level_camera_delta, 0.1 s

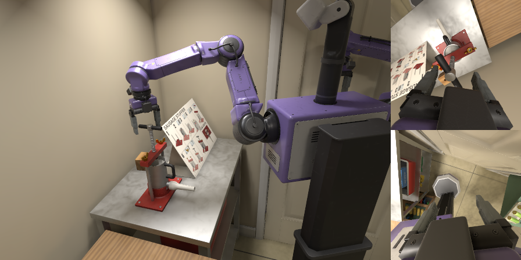R 591 343 1028, 0 100 0, 99 0 15, 94. L -213 390 855, -1 100 0, -86 -1 -52, 82. Base. Camera 722, -3 43 90, 100 6 0

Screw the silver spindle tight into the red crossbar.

R500500501 L511503504500451500500 B500500500
